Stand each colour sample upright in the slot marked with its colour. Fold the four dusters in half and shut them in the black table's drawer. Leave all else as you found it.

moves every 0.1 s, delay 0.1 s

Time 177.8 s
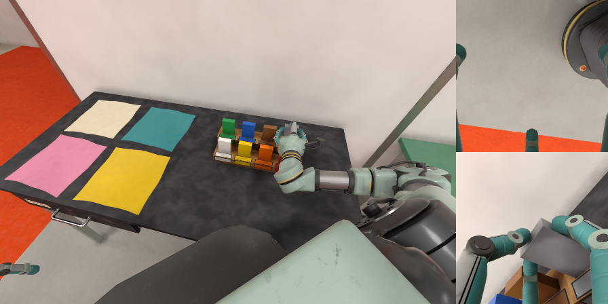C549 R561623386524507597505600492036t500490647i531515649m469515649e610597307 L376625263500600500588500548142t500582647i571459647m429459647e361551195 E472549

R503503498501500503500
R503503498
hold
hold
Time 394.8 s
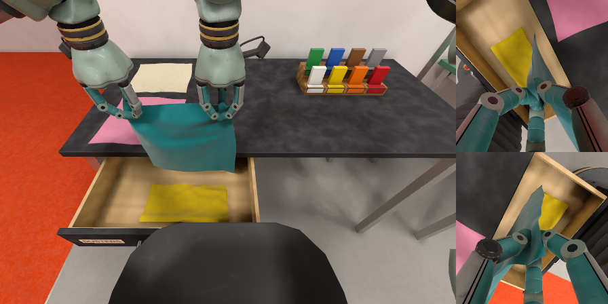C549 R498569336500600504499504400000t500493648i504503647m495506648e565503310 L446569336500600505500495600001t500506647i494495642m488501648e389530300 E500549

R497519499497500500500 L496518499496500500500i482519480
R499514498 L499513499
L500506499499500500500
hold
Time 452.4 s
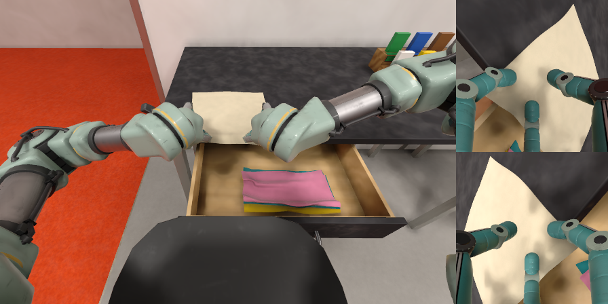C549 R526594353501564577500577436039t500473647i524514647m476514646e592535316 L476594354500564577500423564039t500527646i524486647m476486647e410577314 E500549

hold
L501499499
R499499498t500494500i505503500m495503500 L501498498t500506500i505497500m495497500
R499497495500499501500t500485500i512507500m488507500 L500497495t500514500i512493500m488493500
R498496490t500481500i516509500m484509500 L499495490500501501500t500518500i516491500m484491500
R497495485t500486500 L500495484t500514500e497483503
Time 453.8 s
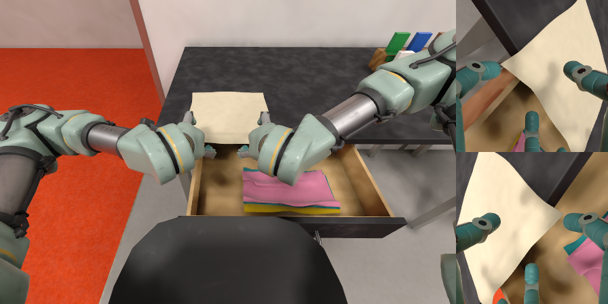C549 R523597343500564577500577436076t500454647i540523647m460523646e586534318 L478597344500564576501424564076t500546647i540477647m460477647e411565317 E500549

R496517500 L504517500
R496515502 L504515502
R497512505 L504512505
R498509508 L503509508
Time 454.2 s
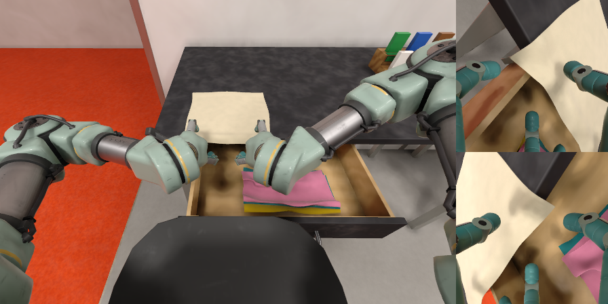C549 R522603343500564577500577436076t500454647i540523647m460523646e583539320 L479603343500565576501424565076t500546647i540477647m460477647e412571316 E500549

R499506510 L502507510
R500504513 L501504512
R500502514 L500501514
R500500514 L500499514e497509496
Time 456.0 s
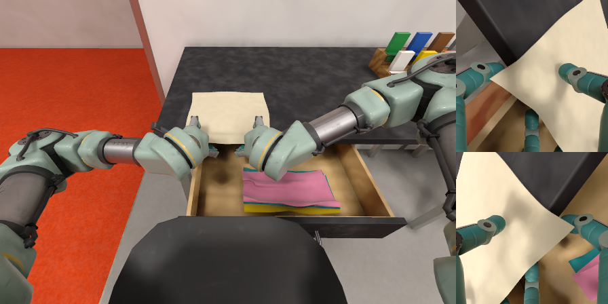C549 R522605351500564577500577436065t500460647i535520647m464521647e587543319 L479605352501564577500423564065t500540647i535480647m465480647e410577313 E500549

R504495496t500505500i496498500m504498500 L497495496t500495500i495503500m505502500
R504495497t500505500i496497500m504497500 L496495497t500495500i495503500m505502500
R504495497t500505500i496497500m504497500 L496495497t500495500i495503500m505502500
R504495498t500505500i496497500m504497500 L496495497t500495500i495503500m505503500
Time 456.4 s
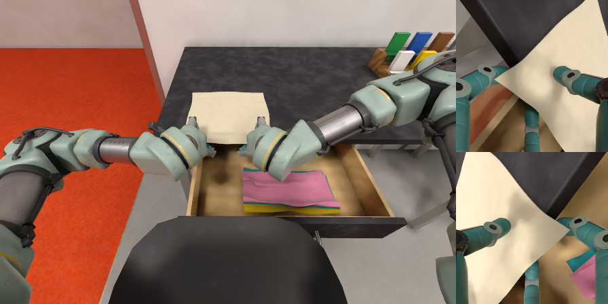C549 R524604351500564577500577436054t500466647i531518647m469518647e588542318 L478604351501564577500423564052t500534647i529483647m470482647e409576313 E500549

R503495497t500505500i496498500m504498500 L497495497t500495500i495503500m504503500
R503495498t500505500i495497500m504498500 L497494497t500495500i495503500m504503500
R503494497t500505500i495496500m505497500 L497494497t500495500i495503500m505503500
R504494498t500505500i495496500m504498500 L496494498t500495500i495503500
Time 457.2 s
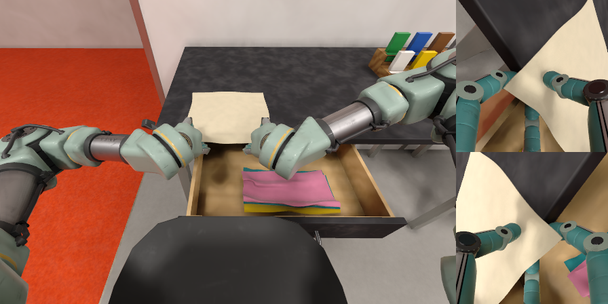C549 R526601350500564576500576436032t500478647i521514647m477513647e590540317 L475601350501564577500423564028t500522647i519488647m480489647e407574313 E500549

R503495497t500505500i496496500m504497500 L497495497t500495500i495504499m505503500
R502495497t500505500i496496500m505497500 L498495498t500495500i495504499m505503500
Rt500505500i496497500m505497500 L499495497t500495500i496503500m505503500
R501497497t500505500i496496500m505498500 Lt500495500i496503500m505503500
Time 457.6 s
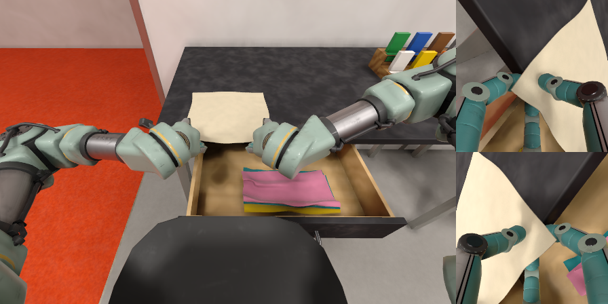C549 R527600349500564577500577436021t500484647i516510647m482510647e592539316 L474600349501564577500423564016t500516647i513492647m485491647e406573313 E500549

R500497497t500505500i495496500m505497500 L500497497t500495500i496503500m505503499
R500497496t500505500i495496500m505497500 L500498496t500495500i495503500m505503500
Rt500505500i495496500m505497500 L500497496t500495500i495503500m505503500
R500498496t500505500i494496499m505497500 L500497496t500495500i495503500m505503500
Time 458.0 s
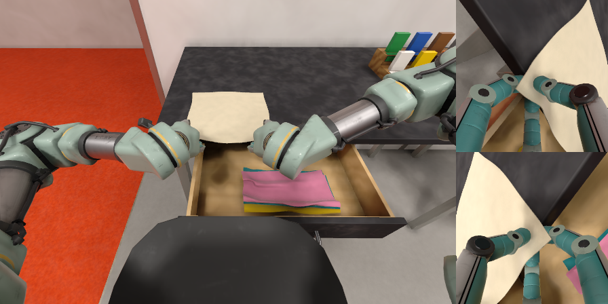C549 R527600349500564577500577436009t500490647i512507647m487507647e592538316 L474600349501564577500423564005t500510647i509495647m490495647e406572313 E500549

Rt500505500i494497500m505497500 Lt500494499i495503499m506503499
R500499497t500506499i494497499m506497499 L500499497t500493499i493504499m507504499
Rt500507499i494496499m507496499 Lt500497498i493504498
Rt500503498i492495498m507496498 Lt500491496i490506494m510507494
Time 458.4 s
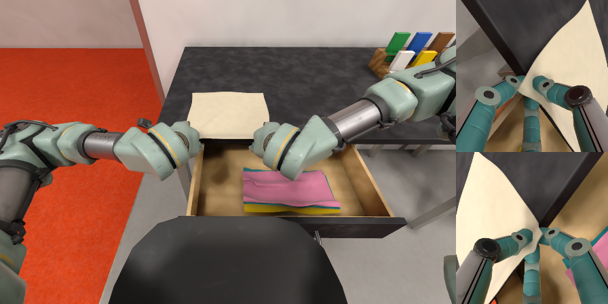C549 R527600348500564577500577436003t500493648i508506649m491506648e591538316 L474599348501564577500423564002t500509649i508495649m492495649e406571313 E500549

Rt500504498i495496497m504497498 Lt500480489i477514484m523514484
Rt500515492i483489489m517490489 Lt500471482i469519472m532519472
Rt500525486i472483478m527484479 Lt500470480i468520469m534521468
Rt500530480i466479469m534480470 Lt500470480
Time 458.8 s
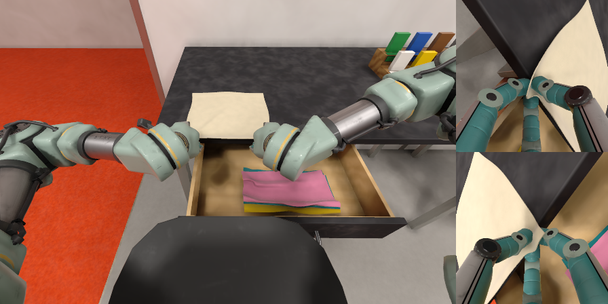C549 R527600348500564577500577436001t500493648i507505649m492506648e591538316 L474599348501564577500423564000t500508648i504495648m494495649e406571313 E500549

Li469520470
Rm530480472
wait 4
R501496499e500498500 L500496498e501499500
R501489499e500491500 L500489498e501492500
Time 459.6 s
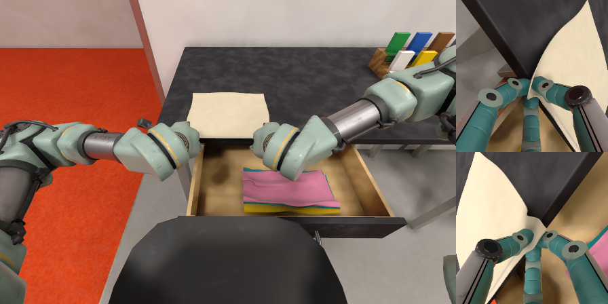C549 R527600348500564577500577436000t500493648i504506648m495505647e591538316 L474599348501564577500423564000t500508648i504495648m494495649e406571313 E500549

R501479499e500482500 L500480498e501483500
R500471499e500474500 L500470499e501474501
R500467499e501471499 L500467499e501470501
R500470499e501473500 L500469499e501472501
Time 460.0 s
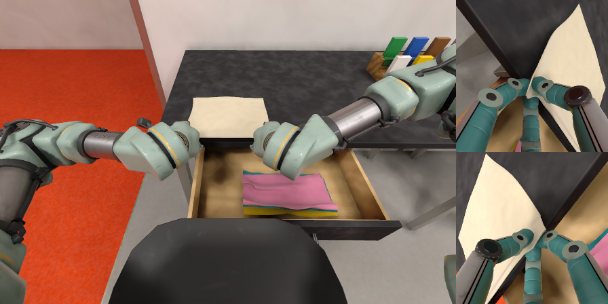C549 R527599348500564577500577436000t500493648i504506648m495505647e591538316 L474598348501564577500423564000t500508648i504495648m494494649e406572313 E500549

R501475499e501478500 L500475499e500478499
R501484498e500486502 L500483499e500487498
Re500494501
hold
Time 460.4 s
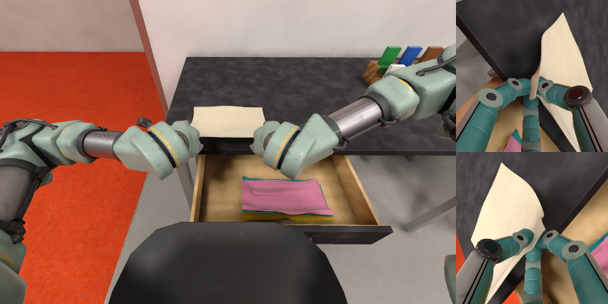C549 R527599348500564577500577436000t500493648i504506648m495505647e591537316 L475599348501564577500423564000t500508648i504495648m494494649e406571313 E500549

hold
hold
hold
R500494499499500500500 L500494498499499500500
R500489498498501500500 L500490497498499500500
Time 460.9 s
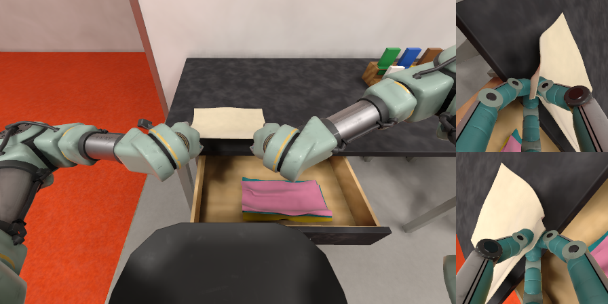C549 R527600348500564576500576436000t500493648i504506648m495505647e591538316 L475600348501564577500423564000t500508648i504495648m494494649e406572313 E500549

R499481498496501500500 L501483497496499501500
R499475497495501500500 L501477497494499501500
R499467497493500500500 L501468496493500501500
R499461496492500500500 L501461495492500500500
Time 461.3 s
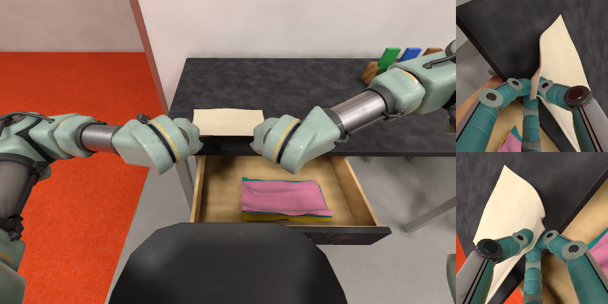C549 R527596347501567574499574433000t500493648i504506648m495505647e591533315 L475596347500567574500426567000t500508648i504495648m494495649e407566314 E500549

R500456495491500500500 L501456494491500500500
R500453494491500500500 L501453494491500500500
R500452494491500500500 L501452494490500500500e501456499
R501452494490500500500 L502452494490500500500
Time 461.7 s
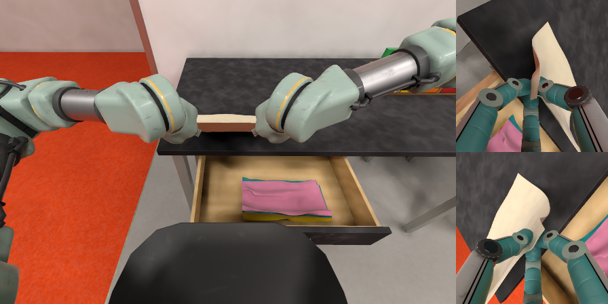C549 R527583346501574568499568426000t500493648i504506648m495505647e594521311 L475583346500574568500432574000t500508648i504495647m494495649e407550316 E500549

R503453493489500500500 L503452494489500500500
R504453493488500500500 L504453493488500500500
R505453492488500500500 L506454492488500500500
R507455492488500500500 L508455492488500500500
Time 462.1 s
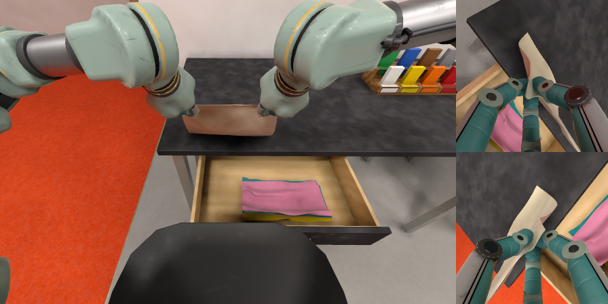C549 R527569344501581558499558419000t500493648i504506648m495505647e596510304 L476569344500581558500442581000t500508648i504495647m494495648e408535314 E500549

R514460492488500500500 L514460492488500500500
R521467492488500500500 L521467492488500500500
R530475492488500500500 L531475492488500500500e533477505
R537482492488500500500 L538482493489500500500
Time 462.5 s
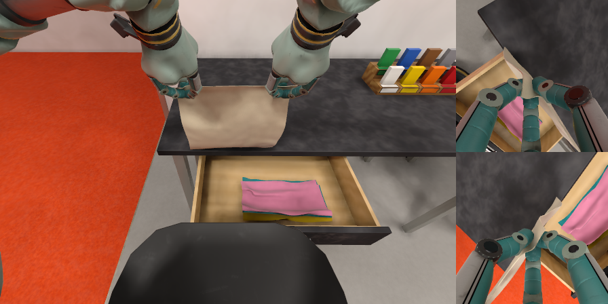C549 R531555342501588547499547412000t500493648i504506648m495504647e599503298 L479556342500589546500454589000t500508648i504495647m494495648e413521313 E500549

R542490493488500500500 L542490494489500500500
R544496494488500500500 L543496494488500500500m533521469
R544502495487500500500 L543502495487500500500
R543506496487500500500 L543506497487500500500
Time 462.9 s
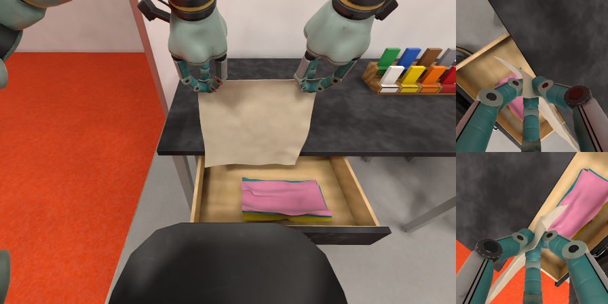C549 R544552339500594534499534406000t500493648i504506648m495504647e607504292 L492552339500594534500466594000t500508648i504496647m494495648e425516315 E500549

R542510498486500500500 L542510498487500499500
R541514498486500500500 L541514498487500499500
R539518499486500499500 L538519498487500499500
R535522499487500499500 L535523499487500500500
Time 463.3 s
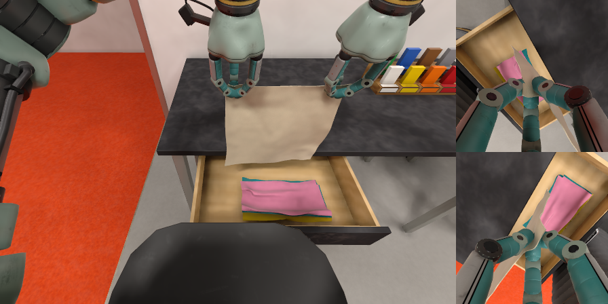C549 R558555338500598519499519402000t500493648i504506648m495504647e615510288 L506555338500598520500480598000t500508648i504496647m494495648e439516317 E500549

R529525499487500499500 L528526500487500500500e533527510
R522525499489501500500 L522526500489500500500e527527509
R514523499492501500500 L514524500492500499500
R507520499495500500500 L507520499495500499500
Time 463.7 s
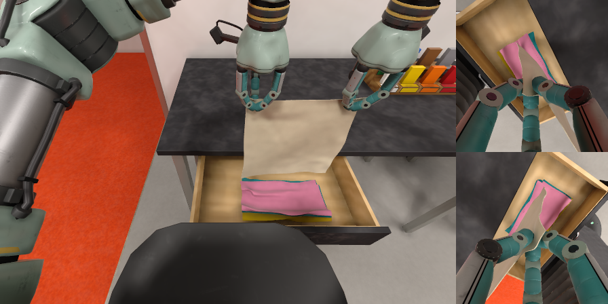C549 R568563338500600505499505400000t500493648i504506648m495504647e619515288 L516563338499600505500495600000t500508648i504496647m494495648e450522320 E500549

R503515499 L502514499
R500509499 L500509499
R500504499
R499501499 L499502498
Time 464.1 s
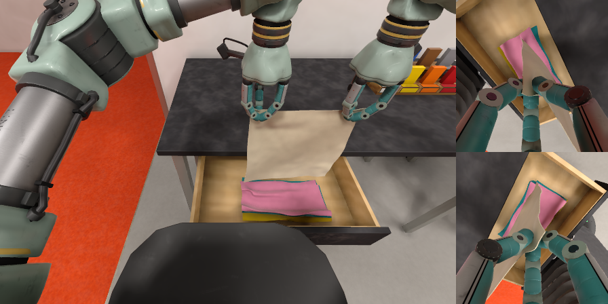C549 R570569337500600500499500400000t500493648i504506648m495504647e620519288 L519569338500600500500500600000t500508648i504496647m494495648e452527321 E500549

hold
hold
hold
L499498499
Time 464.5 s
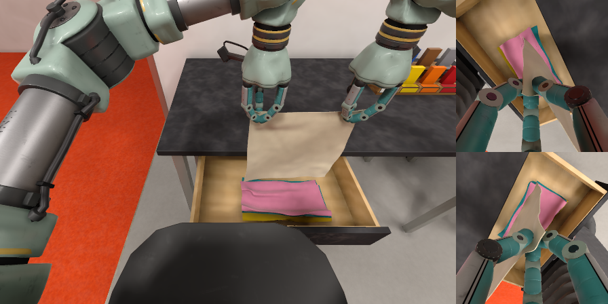C549 R570570338500600500499500400000t500493648i504506648m495504647e620520289 L519570338500600500500500600000t500508648i504496647m494495648e452528322 E500549

hold
hold
R498498499
hold
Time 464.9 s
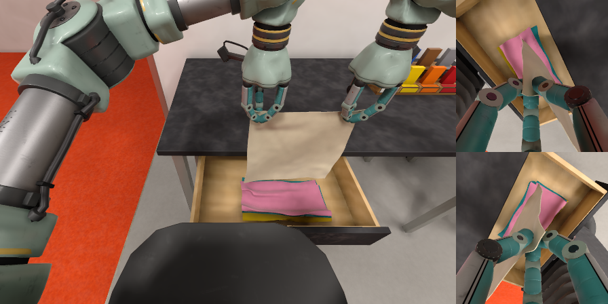C549 R570570338500600500499500400000t500493648i504506648m495504647e620520289 L519570338500600500500500600000t500508648i504496647m494495648e452528322 E500549

hold
hold
hold
hold
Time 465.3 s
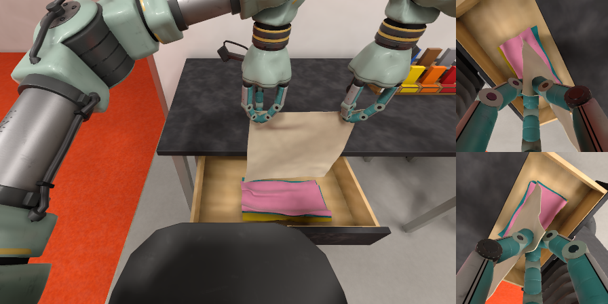C549 R570570338500600500499500400000t500493648i504506648m495504647e620519289 L519570338500600500500500600000t500508648i504496647m494495648e452528322 E500549

hold
hold
hold
hold
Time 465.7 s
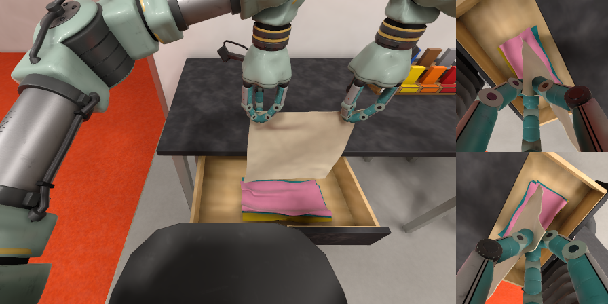C549 R570570338500600500499500400000t500493648i504506648m495504647e620519289 L519570338500600500500500600000t500508648i504496647m494495648e452528322 E500549

hold
hold
hold
hold
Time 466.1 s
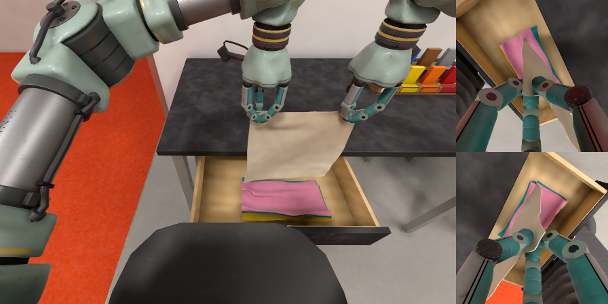C549 R570570338500600500499500400000t500493648i504506648m495504647e620519289 L519570338500600500500500600000t500508648i504496647m494495648e452528322 E500549

hold
hold
hold
hold
R499502500 L498502501
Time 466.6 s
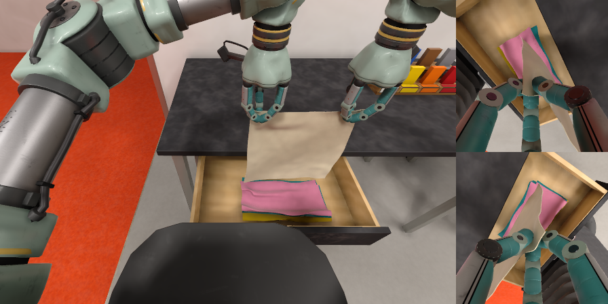C549 R570570338500600500499500400000t500493648i504506648m495504647e620519289 L519570338500600500500500600000t500508648i504496647m494495648e452528322 E500549

R498506502 L498506502
R498511504 L497511504
R497514504499500500500 L497514504499500500500
R498516500 L497516499
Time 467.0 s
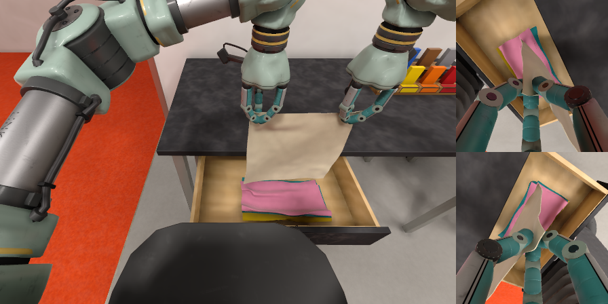C549 R570572338500600500499500400000t500493648i504506648m495504647e620521289 L519572339500600500500500600000t500508648i504496647m494495648e452530322 E500549

R498516494 L498517493
R499514486 L498514485
R499511480 L499512480
R499509477 L499509477
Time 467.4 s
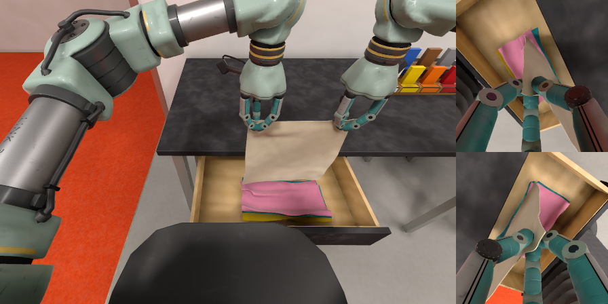C549 R570577337500600499499499400000t500493648i504506648m495504647e621524290 L518577338500600499500501600000t500508648i504496647m494495648e451534323 E500549

R499509476 L499509477
R499510477 L498510477
R499512478 L498512478
R499514479 L499514479
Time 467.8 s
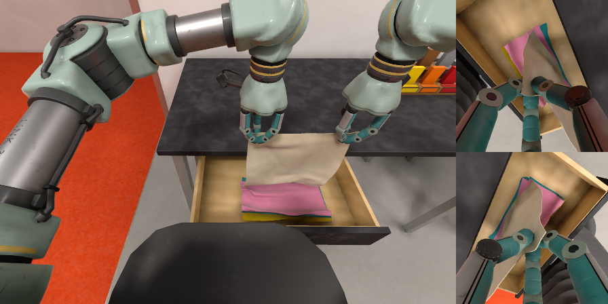C549 R570581330500600500499500400000t500493648i504506648m495504647e624526287 L518581331500600500500500600000t500508648i504496647m494495648e449535323 E500549

R499515480 L499515480
R499516481 L499516481
R499516481 L499516481
R499516481 L499517482
